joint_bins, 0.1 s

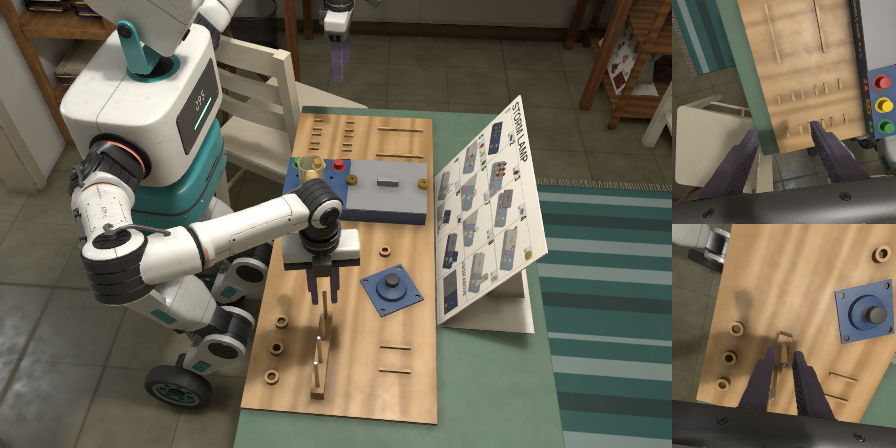R joints 127 51 -125 103 -69 81 119, 453 -280 117, 1 0 -100, 97 25 0, 23. L joints 132 69 -110 115 111 -101 45, 371 329 188, 0 0 -100, 0 -100 0, 71. Torso joints 256. Base. Camera 604 -866 1049, -13 63 -77, 98 19 -2

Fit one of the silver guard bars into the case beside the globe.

128 128 128 128 128 128 128 0 128 128 128 128 128 128 128 141 128 128 128 128
